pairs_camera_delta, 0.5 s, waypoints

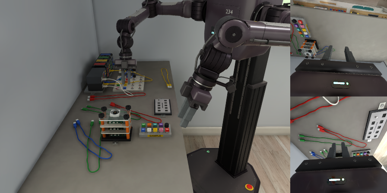R -100 -77 1202, 0 97 24, 100 2 -9, 18. L 117 69 698, -35 83 44, 0 46 -89, 40. Base. Camera 640, -3 -88 -47

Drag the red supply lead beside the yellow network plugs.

R: position x=+72 y=+64 z=-80 rotation rx=+3.2 ry=-36.0 rz=-17.8 | L: position x=+0 y=+0 z=-1 rotation rx=+0.1 ry=+0.0 rz=+0.0 | base forward=+0 left=+0 turn_left=+0.0
